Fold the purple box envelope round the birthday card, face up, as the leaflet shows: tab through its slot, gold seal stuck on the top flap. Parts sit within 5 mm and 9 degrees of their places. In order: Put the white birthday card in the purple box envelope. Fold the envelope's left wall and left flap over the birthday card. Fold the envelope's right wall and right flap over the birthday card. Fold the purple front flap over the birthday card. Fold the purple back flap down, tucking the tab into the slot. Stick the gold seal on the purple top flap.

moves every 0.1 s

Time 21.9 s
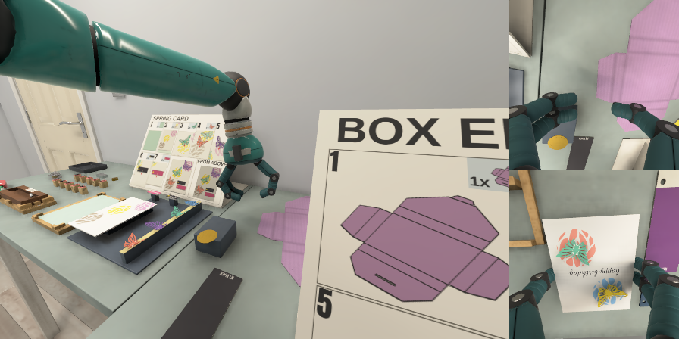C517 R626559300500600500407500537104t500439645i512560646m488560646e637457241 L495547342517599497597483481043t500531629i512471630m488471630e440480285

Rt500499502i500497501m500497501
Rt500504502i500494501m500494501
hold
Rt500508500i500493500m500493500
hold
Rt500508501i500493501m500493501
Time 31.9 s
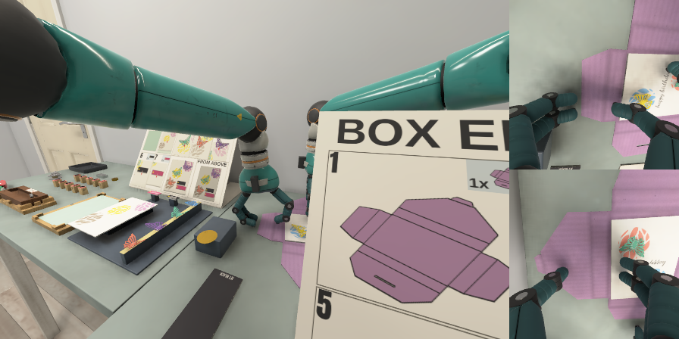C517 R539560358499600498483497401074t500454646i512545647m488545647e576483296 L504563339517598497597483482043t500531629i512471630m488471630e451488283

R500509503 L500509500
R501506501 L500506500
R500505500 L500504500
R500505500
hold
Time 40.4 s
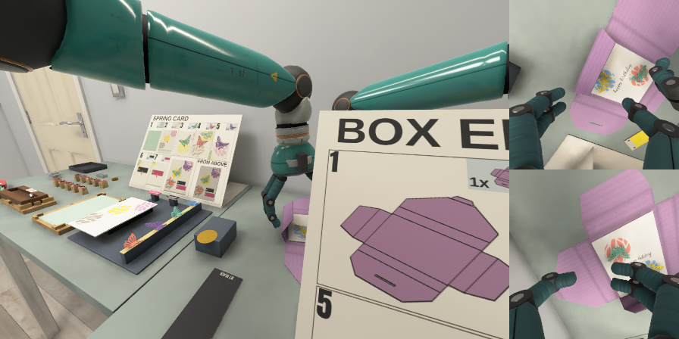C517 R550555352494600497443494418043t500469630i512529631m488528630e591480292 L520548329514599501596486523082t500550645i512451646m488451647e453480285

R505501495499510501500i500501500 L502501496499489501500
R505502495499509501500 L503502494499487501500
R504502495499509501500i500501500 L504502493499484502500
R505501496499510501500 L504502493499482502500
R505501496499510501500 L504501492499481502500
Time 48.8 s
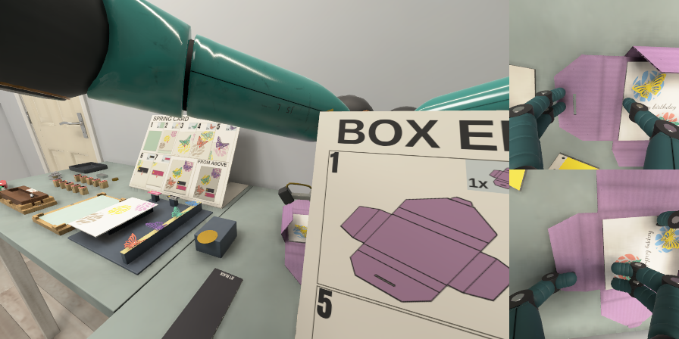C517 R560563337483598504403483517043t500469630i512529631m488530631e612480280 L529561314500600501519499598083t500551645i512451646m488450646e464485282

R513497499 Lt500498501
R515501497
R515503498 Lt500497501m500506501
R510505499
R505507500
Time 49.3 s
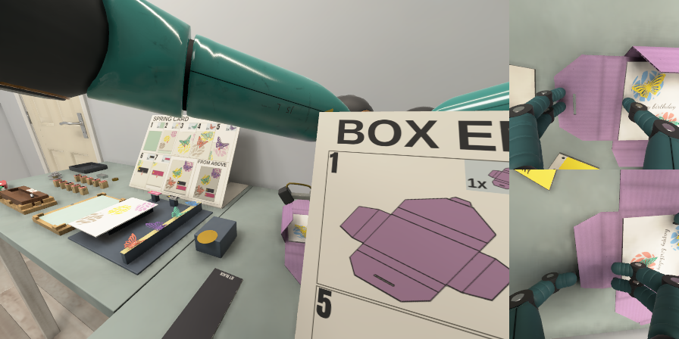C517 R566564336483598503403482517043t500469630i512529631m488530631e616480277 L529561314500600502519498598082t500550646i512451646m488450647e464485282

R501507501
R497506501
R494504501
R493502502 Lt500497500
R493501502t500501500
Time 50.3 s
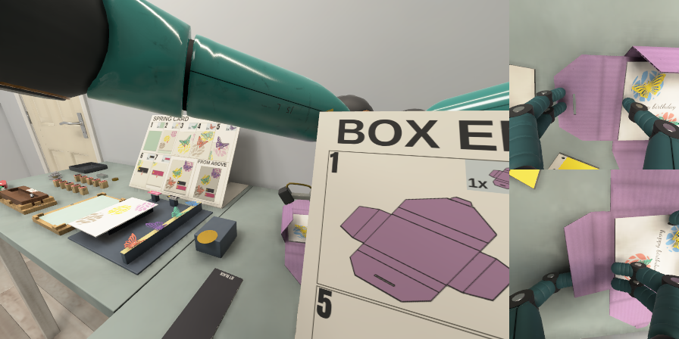C517 R563564337483598503403483517043t500470629i512529631m488530631e614481278 L529561314500600502519498598082t500550645i512451646m488452646e464485282

R498490501
R495488501
R492488502
R490489502
R487492503 Lm500505501
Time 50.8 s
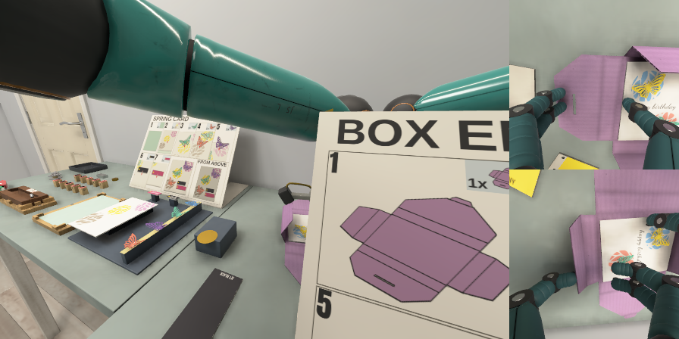C517 R559557338483598504403482517043t500470630i512529631m488530631e613478279 L529561314500600501519499598082t500550645i512451646m488452647e464485282

R486496503t500499500
R487501503
R488504503e492500507
R490505503500500501500t500501500
R492506502500500502500
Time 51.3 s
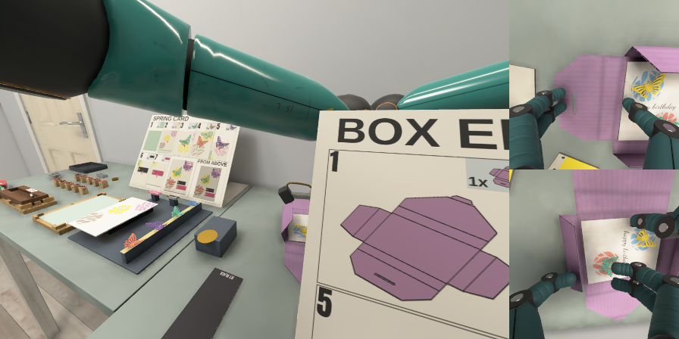C517 R552558339482598503403482517044t500468630i512529631m488530631e609478282 L529561314500600501519499598082t500550645i512451646m488452647e464485282

R494506501500500503500
R496506501
R500504501
R504502500t500501500 Lm500504500
R510501499500500499500
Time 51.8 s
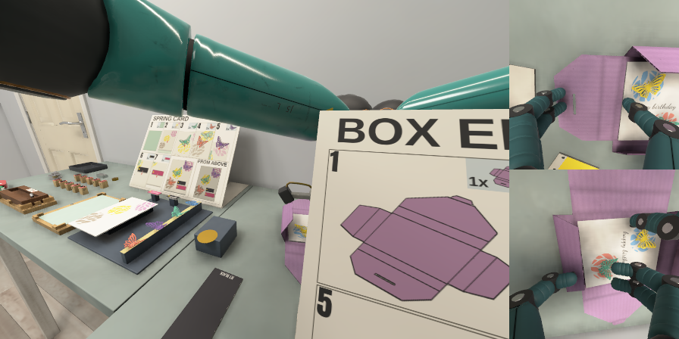C517 R552560339480598503404480517043t500469629i512529631m488530631e609480282 L529561314500600501519499598082t500550645i512451646m488452647e464485282

R514502498500500498500t500501500
R514505498499500498500 Lt500497501m500504501
R512509498
R508512499500500499500
R504512500
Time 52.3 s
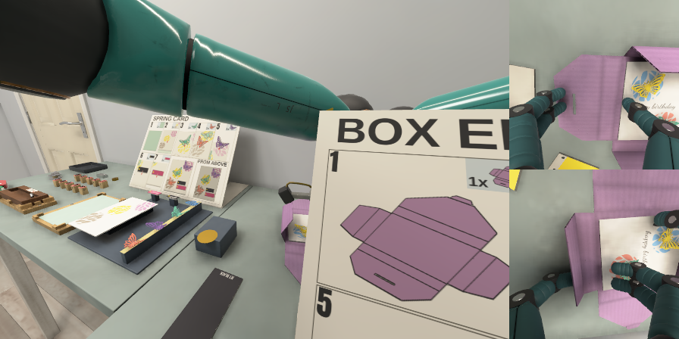C517 R558564338483598503403483517042t500470629i512529631m488530631e611481280 L529561314500600502519498598081t500550646i512451646m488451647e464485282

R501508501t500499500
R500504501
R500502501 Lt500497500m500503500
hold
hold
Lm500503501
hold
R500502500
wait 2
R497502501 Lt500498500
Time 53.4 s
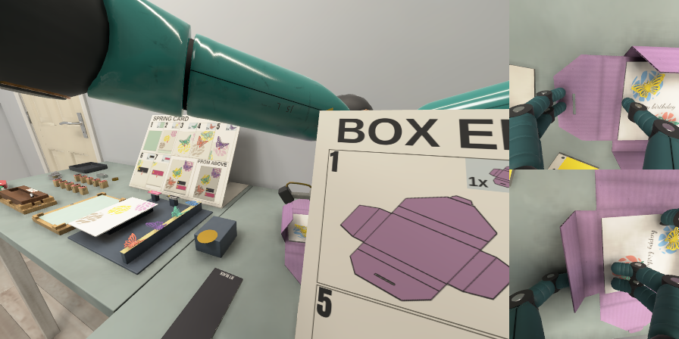C517 R558565338483599503403483517043t500470629i512529631m488530631e611482281 L529561314501600501519498598081t500550646i512451646m488451647e464485282

R494502502
R493502502t500500501
R494501502
R495501502
R496501502t500501501
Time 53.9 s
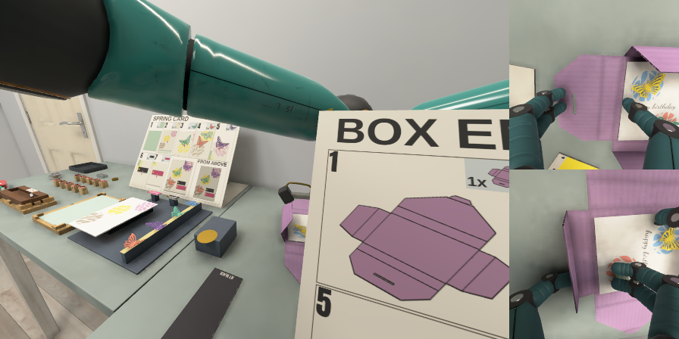C517 R556565338484599503403483517044t500468629i512529631m488530631e609482282 L529561314500600501519499598081t500550645i512451646m488451647e464485282

R497499501
R497496501t500502501
R496493501
R495491502t500503500
R492491502t500504500
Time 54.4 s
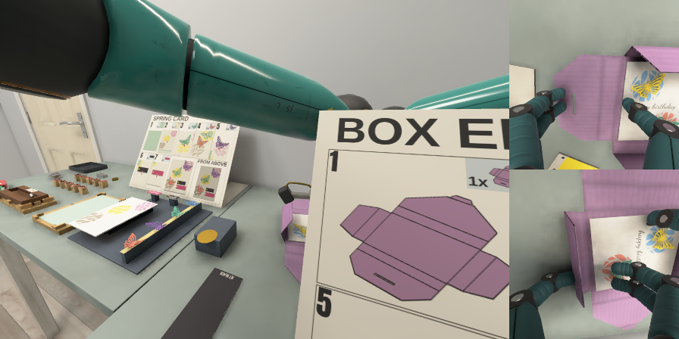C517 R555563339483599503403483517045t500468631i512529631m488530631e609481282 L529561314500600501519499598081t500550645i512451646m488451647e464485282

R490492502t500504499 Lm500502500
R488494503500500502500
R487497503500500503500
R487501503500500504500t500504499
R489503503501500504500 Lm500502501
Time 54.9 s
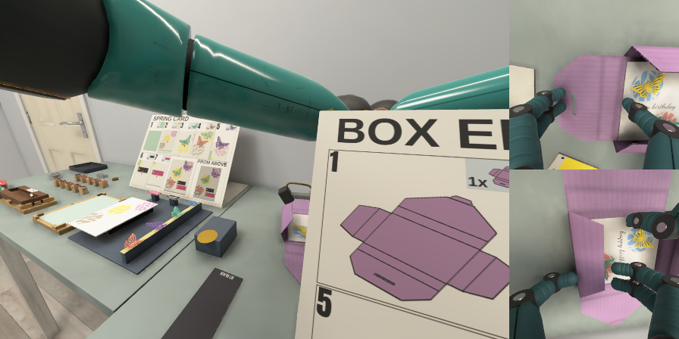C517 R549560340480598503404480517042t500471630i512529631m488530631e607481283 L529561314500600502519498598081t500550645i512451646m488451646e464485282

R492504502501500504500
R494505502501500504500e499502500
R496505501t500501500
R497503501500499502500t500499500 Lt500499501
hold
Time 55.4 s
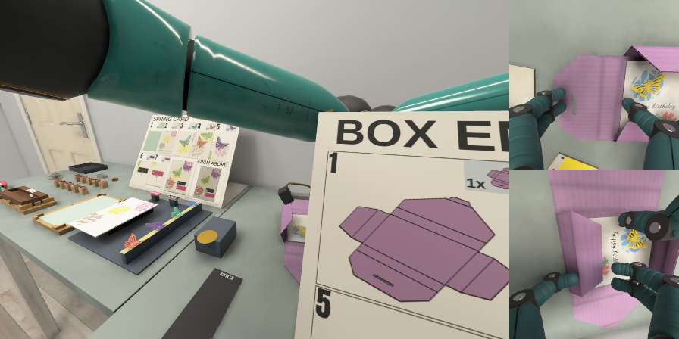C517 R547562340475597504405475517041t500471628i512529631m488530631e607483283 L529561314500600501519499598081t500550645i512451646m488451647e464485282

Rt500499501
hold
Rt500500502
R499502501500500500500
R502496500500500498500 L499502500
R504490500499500497500t500499502 L499498499t500495500i500505500m500505500
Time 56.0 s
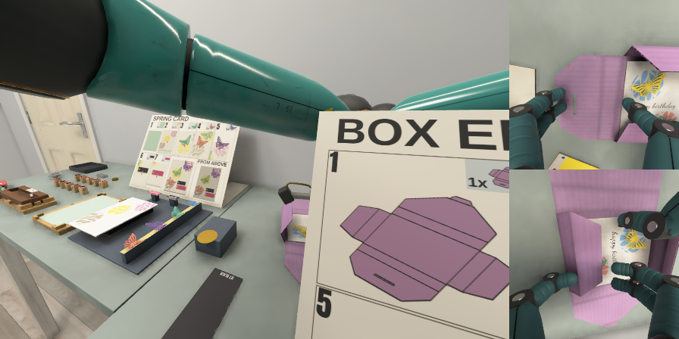C517 R547561340476597504404475516042t500470629i512529631m488530631e607482283 L529561314500600502519498598081t500550646i512451646m488452647e463485282

R507486500499499496500 L496497498499500500500t500496500i500504500m500503500
R508485499500499496500 L492497497499499500500t500487499i500510500m500509500
R505486499500500496500 L491500495499498500500t500479497i500516499m500516499
R500487500499498497500t500497501i500504502m500504502 L492503495499498501500t500502500i500500501m500500499
R498489503499493498500t500494507i500512513m500512513 L495507498t500508500i500495500m500495500
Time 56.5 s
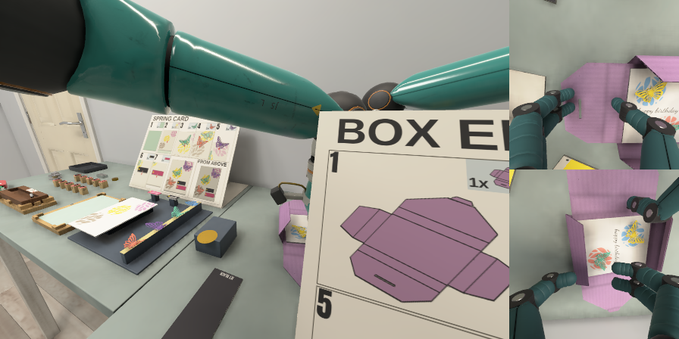C517 R549552340483598503402482513046t500468631i512531632m488532632e607477284 L525560312500600500516500599058t500538645i512462647m488462646e459484283

R498492506500488498500t500482514i500519515m500519515 L498509499499500500500
R498494507501485498500t500479513 L500507499
R498494507501483498500i500510505m500511505 L500507499i500497500m500497500
R498496508501484498500i500506502 L498507500i500496500m500496500
R496498509501485499500 L496507500501502500500m500495501
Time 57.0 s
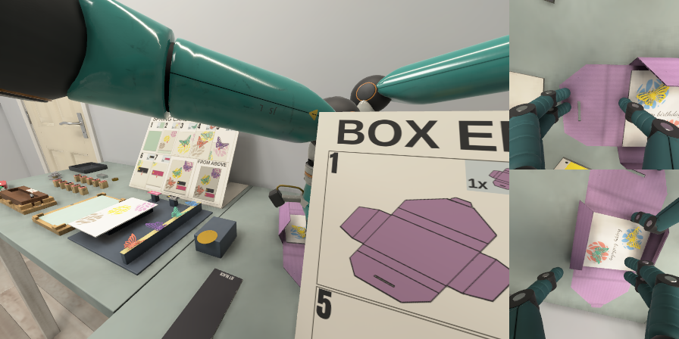C517 R548549344486599500402486484090t500446646i512552647m488552647e603476287 L525561313500600499517501599069t500545645i512458646m488458646e459485283

R494499509501485498500m500501500e488498508 L493506501501503500500i500496501
R492499509502485498500e486497508 L488506502501505501500i500496501m500495501
R492500509502485498500 L484506504501506501500m500495501
R492499510501485498500 L482506506501507501500
R492502509501485497500 L482507507501508501500i500499501
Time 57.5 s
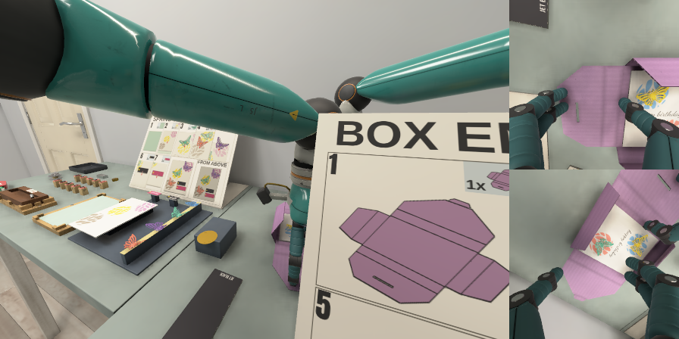C517 R544549349489599498411490456090t500446645i512553647m488553647e595477291 L519561314500600499526501596073t500544645i512454646m488454646e454485284

R492501510502485498500 L481506507501509501500m500498501
R492500510501485498500 L481506507501509500500i500501501m500499501
R491500510501485498500 L481506508501508500500t500501501m500500501
R491500510502486498500 L483507507501507501500t500498500i500502500m500502500
R493501509502486498500 L486507506501506501500t500494500i500505500m500505500
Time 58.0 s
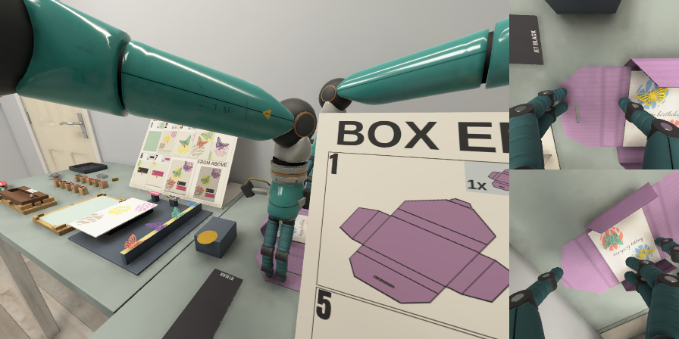C517 R540549354494600498426494433090t500446645i512553647m488553647e586478294 L511561317500600499540501592074t500545645i512453647m488454647e448484285

R495501509501486497500 L489507505501504501500t500490500i500508500m500508500
R496501509501485497500 L491506504501503500500t500492500
R496502509501485498500 Lt500496500i500505500m500505500
R497503509501486498500 L496507501t500501500i500502500m500502500
R497502509501486498500 L497507501501500501500t500502500i500500501m500500501
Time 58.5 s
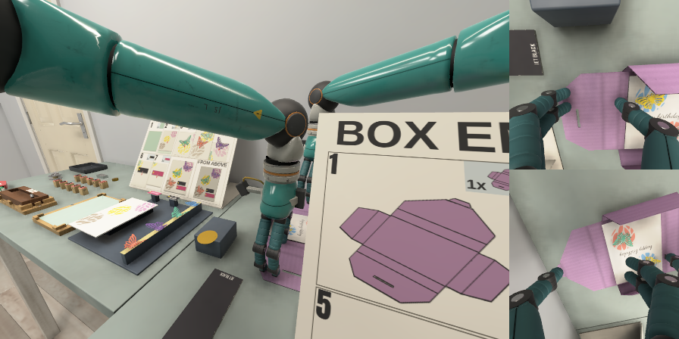C517 R538549359498600499448498415090t500446645i512553647m488553647e578478297 L509561318501600499543501590063t500539645i512458646m488459646e445484285

R498501508501486498500 Lt500503500i500499500m500499500
R498501505 Lt500504500i500498500
R500501502500498500500 Lm500498500
R500501501
R500501501500500500500 Lt500504501i500498501
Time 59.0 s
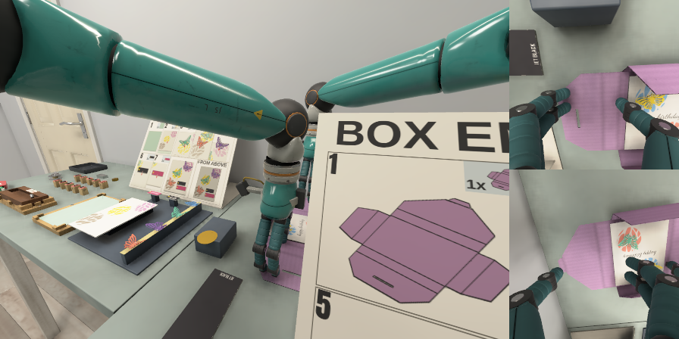C517 R537550360499600499457499410090t500446645i512553647m488553647e574479297 L509561318500600499543501590065t500540645i512458646m488458646e445484285

hold
Lm500498501
R499501500t500505500i500496500m500496500 L497505501
R497503496498499501500t500513495i500489496m500489496 L497501501t500504500
R494506491496498502500i500489496m500489495 L497497500t500499497i500499500m500500501
R492507488494497502500t500508495i500487489m500487489 L499496496500499501500t500489496i500507500m500507500
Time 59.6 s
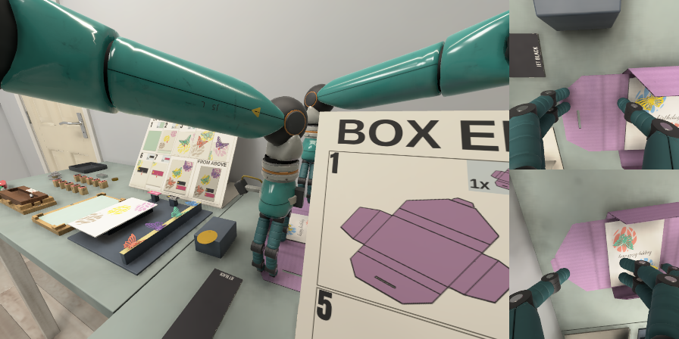C517 R536551358498600496458496409070t500457642i512544644m488543644e575480297 L508561317500600499543501590068t500543645i512457647m488457647e445483285

R493507488494497502500t500506494i500493493m500494493 L500496491499497501500t500478493i500516498m500516498
R494507489495497502500t500505493i500495493m500496494e498502500 L500500489498497501500t500504499i500499499m500498499
R496505493t500503499i500500502m500500502 L500501494498498500500t500506496i500502488m500501488
R499502498499500501500t500498502i500501501m500501500 L500501498t500503491i500502485m500502485
Rt500500499i500501500m500500499 L500500500500500500500t500495489i500507487m500507487
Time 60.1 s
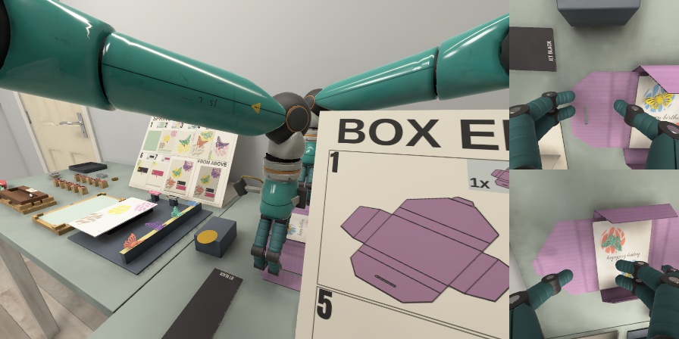C517 R533553353495599489462488408058t500462638i512537638m488537638e574481297 L508560314499600497539503592049t500534635i512468634m488468634e444483285

R500501499499500500500t500500502i500497498m500497498 L500501499t500491495i500500501m500500501
Rt500498502i500500499m500499499 Lt500506503i500496502m500496502
R500501500t500501497i500500498m500500499 L500501500t500505501i500501498m500501498
Rt500503497i500499500m500499500 Lt500503496i500502495m500502495
Rt500501498i500500499m500500499 Lt500496495i500503496m500503496
